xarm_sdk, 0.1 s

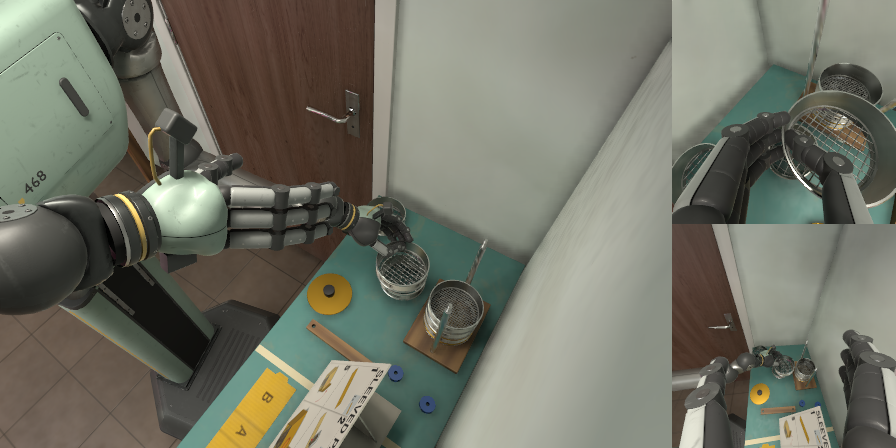R 468 0 649, 36 82 -45, 93 -33 13, 126, tips 0 -75 145, 23 74 147, 0 74 147, -23 74 147. L 570 276 174, 72 24 -65, 23 -97 -10, 0, tips 0 8 144, 23 -2 145, 0 -7 147, -23 -4 146. Base. Camera 658 -249 988, -25 53 -81, 94 35 -6
right.set_servo_cartesian([468.0, -0.5, 648.8, 164.0, -62.3, 84.6])
right.set_gripper_position(850)
right.move_thumb(0.0, -75.3, 145.1)
right.move_index(23.0, 73.6, 146.7)
right.move_middle(0.0, 73.6, 146.7)
right.move_ring(-23.0, 73.6, 146.7)
left.set_servo_cartesian([570.1, 275.6, 174.3, -170.9, -49.0, 6.8])
left.set_gripper_position(0)
left.move_thumb(0.0, 7.9, 144.2)
left.move_index(23.0, -2.4, 145.4)
left.move_middle(0.0, -7.4, 146.8)
left.move_ring(-23.0, -4.0, 145.6)
base.move(0.0, 0.0, 0.0)

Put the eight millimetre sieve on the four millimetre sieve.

right.set_servo_cartesian([472.5, 0.4, 647.1, 164.3, -62.3, 84.3])
left.set_servo_cartesian([577.7, 274.9, 172.6, -171.2, -48.9, 7.0])
left.set_gripper_position(2)
left.move_thumb(0.0, -11.3, 133.2)
left.move_index(23.0, 2.9, 142.7)
left.move_middle(0.0, 8.0, 139.4)
left.move_ring(-23.0, 5.8, 140.8)
